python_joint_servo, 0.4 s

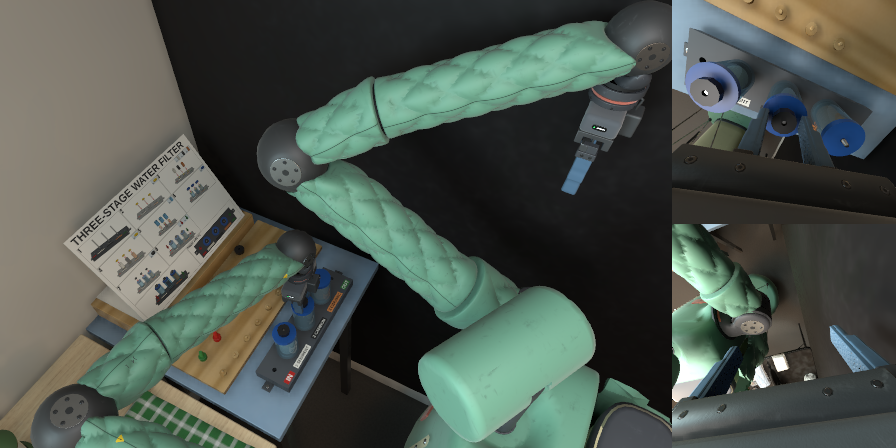R joints 124 -11 23 125 14 110 27, 103 -365 1523, 0 0 -100, 0 -100 0, 110. L joints 102 12 -99 115 -82 80 -65, 544 -167 1012, 0 1 -100, 24 -97 -1, 38. Torso joints 653. Base. Camera 133 316 2059, 34 -54 -77, -86 -51 -2
right.servo_j([2.164, -0.201, 0.400, 2.190, 0.238, 1.923, 0.470])
right.gripper.move(0.110)
left.servo_j([1.783, 0.214, -1.721, 2.014, -1.434, 1.398, -1.128])
left.gripper.move(0.038)
torso.move(0.653)
base.move(0.000, 0.000, 0.000)

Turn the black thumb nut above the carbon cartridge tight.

left.servo_j([1.784, 0.217, -1.720, 2.019, -1.440, 1.394, -1.125])
left.gripper.move(0.000)
